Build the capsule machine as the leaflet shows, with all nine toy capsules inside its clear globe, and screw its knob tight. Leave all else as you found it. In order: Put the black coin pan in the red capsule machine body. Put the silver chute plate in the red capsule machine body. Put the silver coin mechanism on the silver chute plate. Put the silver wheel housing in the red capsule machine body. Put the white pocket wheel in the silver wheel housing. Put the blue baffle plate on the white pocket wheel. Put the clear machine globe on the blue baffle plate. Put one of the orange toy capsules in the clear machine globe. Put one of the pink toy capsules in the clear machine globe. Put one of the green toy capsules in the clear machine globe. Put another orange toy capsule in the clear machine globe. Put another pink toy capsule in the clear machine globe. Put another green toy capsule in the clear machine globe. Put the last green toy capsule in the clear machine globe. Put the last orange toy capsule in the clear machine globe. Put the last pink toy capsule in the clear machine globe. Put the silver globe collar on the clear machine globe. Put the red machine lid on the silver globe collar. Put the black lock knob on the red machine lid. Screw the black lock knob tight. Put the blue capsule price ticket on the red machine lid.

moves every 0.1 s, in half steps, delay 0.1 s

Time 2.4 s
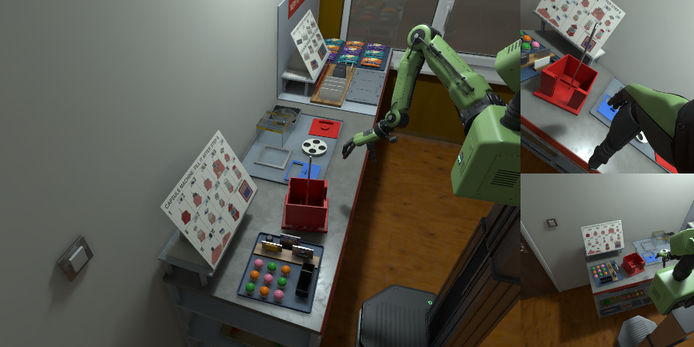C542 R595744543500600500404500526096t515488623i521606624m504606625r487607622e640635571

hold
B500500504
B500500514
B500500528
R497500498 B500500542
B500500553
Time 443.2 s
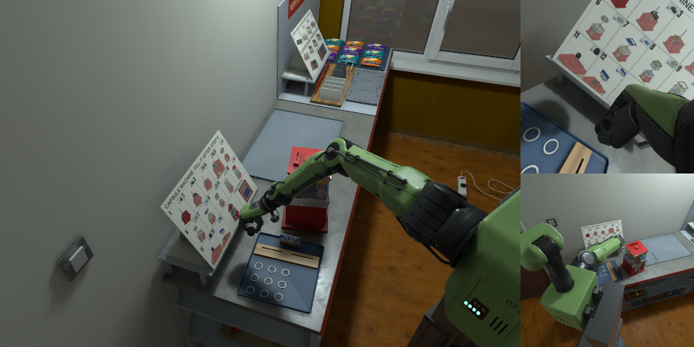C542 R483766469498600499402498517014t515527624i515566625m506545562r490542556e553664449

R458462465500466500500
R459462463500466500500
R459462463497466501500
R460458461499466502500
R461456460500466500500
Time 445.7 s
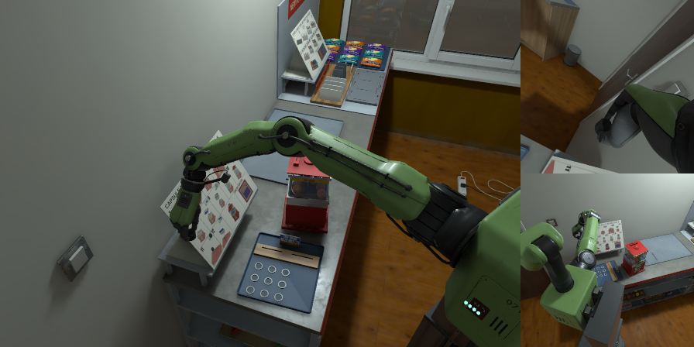C542 R445709421493600505462502407014t515527624i515566625m506545562r490542556e517630427

hold
B500500497
B500500489
B500500476
R501500503 B500500463
B500500452
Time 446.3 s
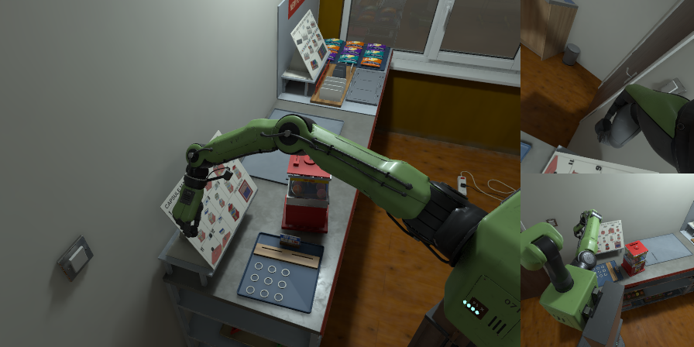C542 R448709428493600505458502409014t515527624i515566625m506545562r490542556e522630433

R504500505 B500500442
R503500504 B500500434
B500500427
B500500423
B500500420
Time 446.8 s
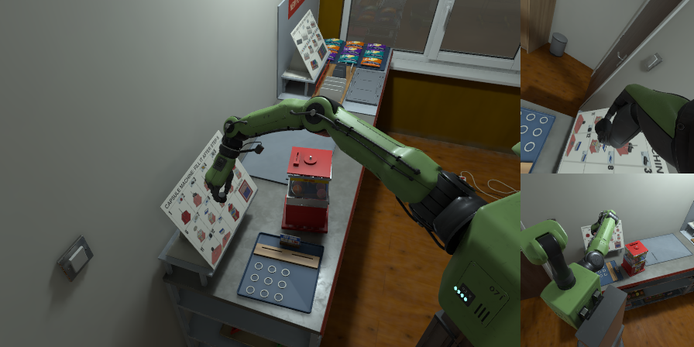C542 R471709467494600506438502421014t515527624i515566625m506545562r490542556e546630455

R502498501 B500500420
B500500421
R501500498500502500500 B500500425
R499500497 B500500431
R499498497500500500500 B500500440
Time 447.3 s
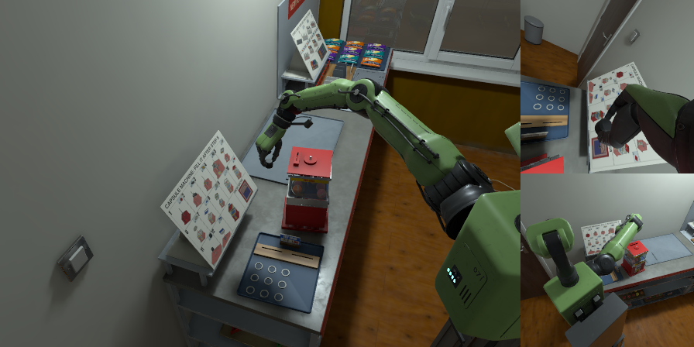C542 R511710505496600507418501442014t515527624i515566625m506545562r490542556e578631472

R497498496 B500500449
B500500460
B500500471
R497498498 B500500484
R495498497
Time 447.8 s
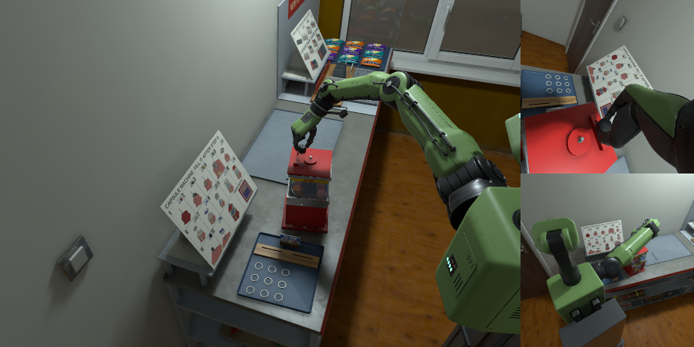C542 R536709520497600508411501455014t515527624i515566625m506545562r490542556e595631477

Rt500516496i502485496r500501500
hold
hold
hold
R516508495496498500500
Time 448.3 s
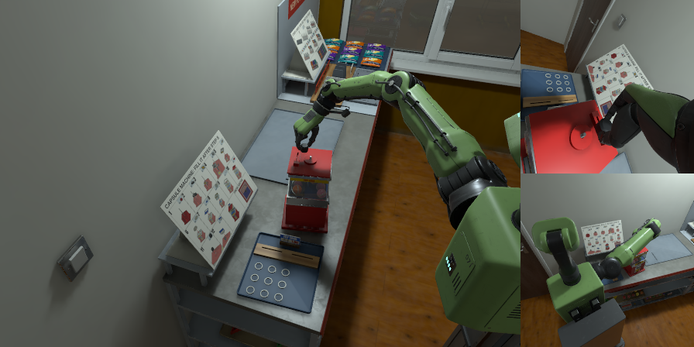C542 R536709520498600508410501455013t514527624i515566625m506545562r490543556e594630477

R531516490491498500500
R534518489491498500500
R527514492494498499500
R515506494496498500500
R505502496
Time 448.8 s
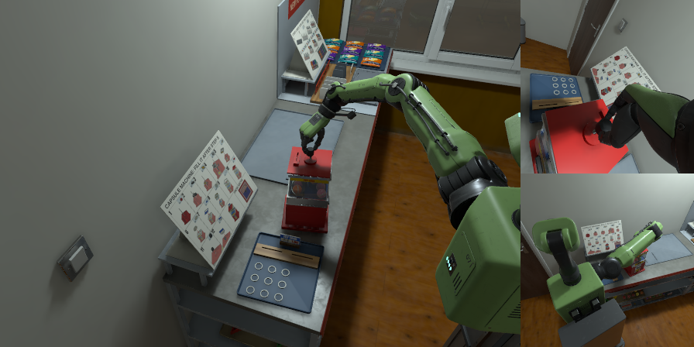C542 R542713518498600502411499454013t514527624i515566625m506545562r490543556e598633478

hold
hold
hold
R500500500498506499500
R499502502494514499500
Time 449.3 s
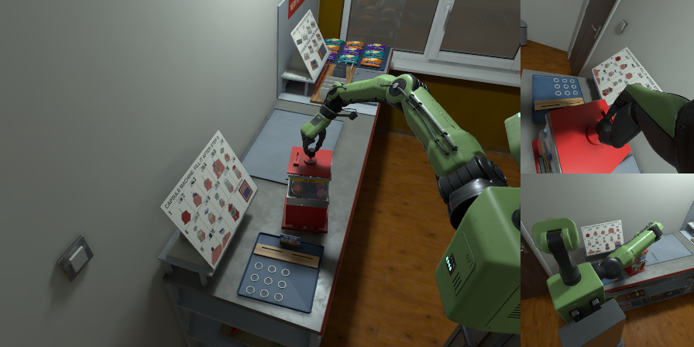C542 R542713517498600501411498455013t514527624i515566625m506545562r490543556e598633478

R499502502494518499500
R499502502494516499500
R499502502497510501500t503516496
R497504501500506500500
R500504500
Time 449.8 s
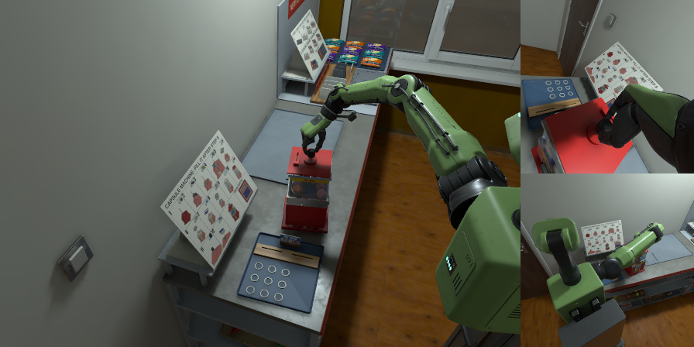C542 R542714518498600497406497466013t515527624i515567625m506545562r490543556e599634478

R503502499
R502502497500498500500
R500502496
R499504497500502500500
R499506502500506500500
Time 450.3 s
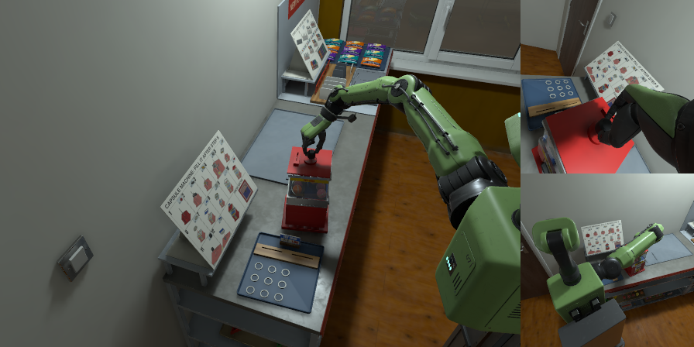C542 R542715517499600497406498466013t515527624i515567625m506545562r490543556e600634478

R499506502
R500506500500504500500
R500506500
R500504500500502500500
R500502500500502500500
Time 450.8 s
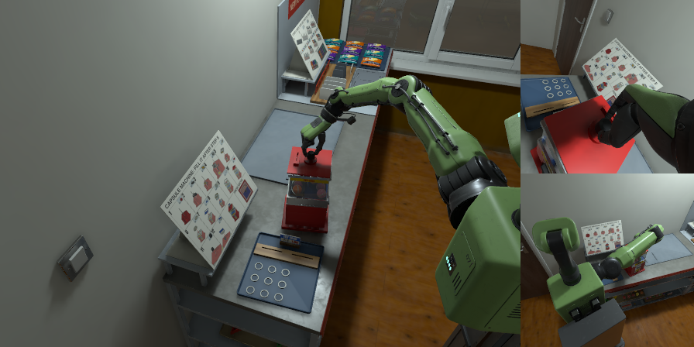C542 R542716518498600497405498469013t515528624i515567625m506545562r490543556e600634478

Rt500515495
hold
hold
Rt501508498i502492498
Rt501500500i500499500
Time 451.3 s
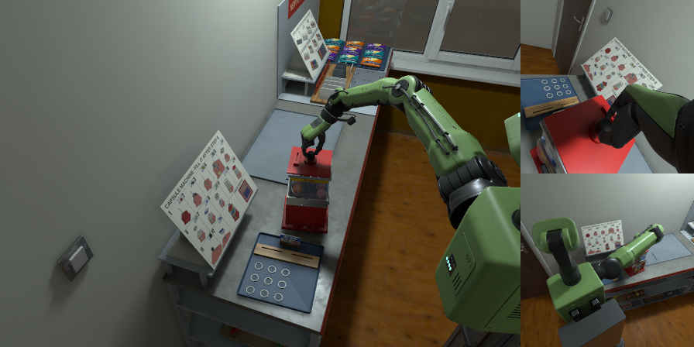C542 R542716518498600497405498470013t514527624i515567625m506545562r490543556e600635478

Rt501498500i500501500
Rt500497500i499502500
Rt500497500i500503500
hold
Ri500501500m500500501
R501500498m500499505r500498504
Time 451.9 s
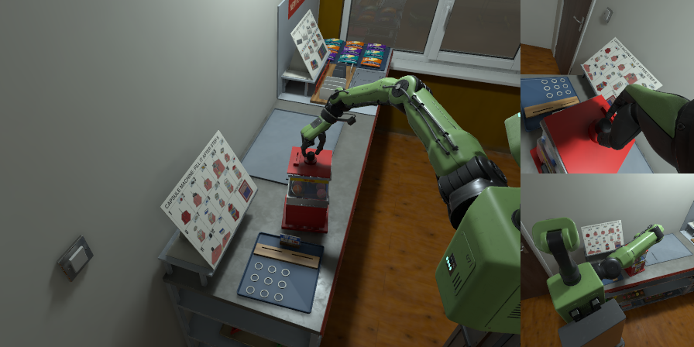C542 R542716518498600497405498470019t515523624i515571626m506545562r490543556e600635478

R501502498503498499500m500499506r500497506
R501504498505494498500m500500506r500497507
R501504498506492497500t500499501m500500503r500499506
Rm500500502
Rm500500502
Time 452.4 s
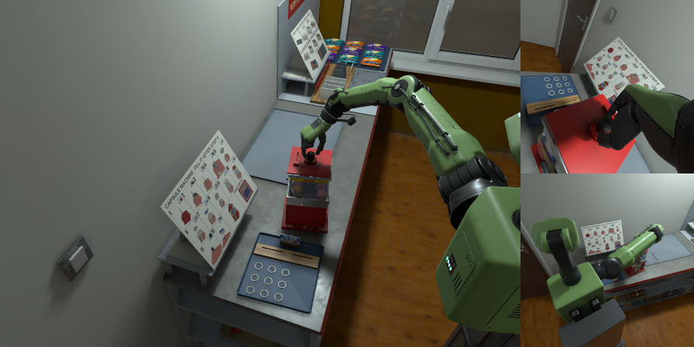C542 R542717518500600500406500466020t515522624i515572626m506544570r490540564e599634478

R500498500m500500502
Rm500500502
Rm500500502
Rt500506500i500495500m500500503r500500501
Ri500494500
Rt500506500i500499500
Rt500506500
